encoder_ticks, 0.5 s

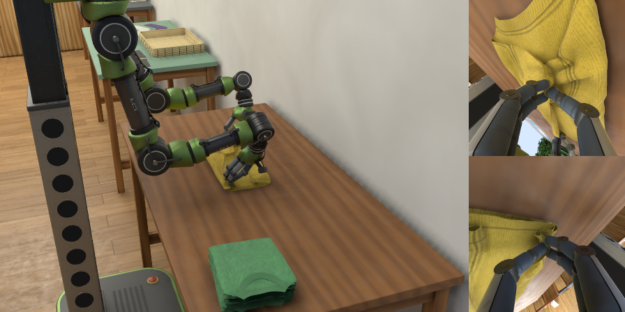R joints 2 5 98 27 -101 168, 417 -158 30, -59 19 -79, -75 -48 45, 0, tips 0 -8 145, 12 5 146, -12 4 147. L joints -2 19 81 27 -97 168, 507 133 39, -59 -18 -79, 75 -49 -45, 0, tips 0 8 145, 12 -5 147, -12 -4 147. Torso joints 625. Base. Camera -49 -1675 876, 27 86 -43, 95 -31 -3
2068,2107,3164,2359,903,3956,0,0,-8,145,12,5,146,-12,4,147,2030,2267,2968,2353,950,3961,0,0,8,145,12,-5,147,-12,-4,147,625,0,0,2048

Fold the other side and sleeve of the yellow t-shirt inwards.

2063,2077,3212,2345,928,3945,23,0,-21,146,12,21,146,-12,21,147,2026,2244,3013,2344,969,3955,23,0,22,145,12,-21,146,-12,-21,146,625,0,0,2048
